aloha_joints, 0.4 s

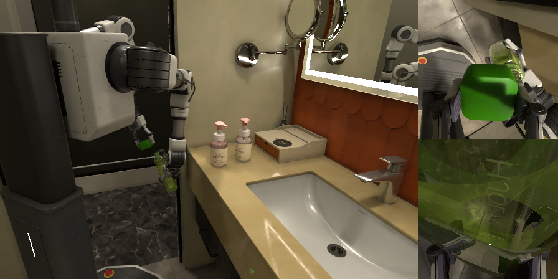R joints 81 -19 94 -25 47 -29, 455 -18 672, 35 49 -80, 90 -39 16, 62. L joints 112 -14 114 106 -30 107, 450 91 841, 1 -41 -91, 34 -86 39, 58. Torso joints 735. Camera -481 -676 1327, 84 39 -37, 42 -91 1
[1.951, -0.246, 1.981, 1.855, -0.521, 1.862, 0.60, 1.407, -0.326, 1.638, -0.438, 0.820, -0.508, 0.65, 0.735]

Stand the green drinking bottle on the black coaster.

[1.918, -0.289, 1.945, 1.879, -0.519, 1.875, 0.50, 1.316, -0.337, 1.486, -0.448, 0.717, -0.517, 0.55, 0.735]
